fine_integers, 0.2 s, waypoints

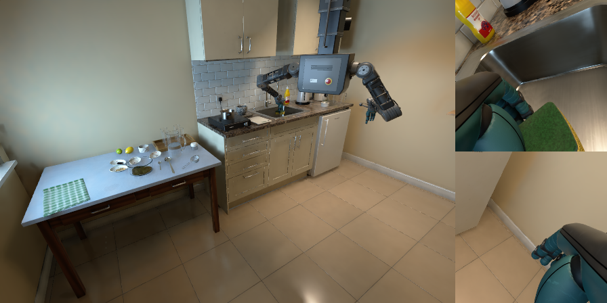R 449 -281 191, -1 0 -100, 100 0 -1, 96, tips 15 -12 123, 21 106 124, 4 106 125, -13 107 122. L 427 566 163, 0 0 -100, -97 -23 0, 43, tips 16 -13 125, 21 -72 126, 4 -71 126, -13 -71 122. Base. Camera -1720 -562 787, 67 61 -42, 66 -75 -4
44947,-28051,19112,-22204,-22210,103,9600,1499,-1203,12307,2110,10564,12424,397,10632,12533,-1252,10668,12163,42737,56555,16323,-24577,19537,0,4344,1595,-1308,12464,2110,-7212,12599,383,-7092,12605,-1303,-7099,12235,0,0,0

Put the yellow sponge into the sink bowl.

44942,-28106,19134,-22205,-22212,111,9600,1492,-1200,12307,2113,10562,12425,393,10631,12533,-1256,10666,12164,43088,59032,11923,-23881,20383,-1,2825,1518,-2128,12408,2107,-6927,12557,392,-6884,12551,-1289,-6915,12199,-23,11,1
